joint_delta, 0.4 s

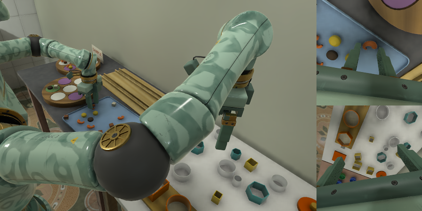R joints 155 62 -125 79 -120 134 -167, 497 -470 295, -1 0 -100, 77 64 0, 110. L joints 91 35 -85 111 116 -112 47, 473 128 30, 0 0 -100, 90 43 0, 34. Torso joints 216. Base. Camera 117 -653 634, 56 58 -59, 74 -67 5

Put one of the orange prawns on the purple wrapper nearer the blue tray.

L483500499495479510488500 B500500500
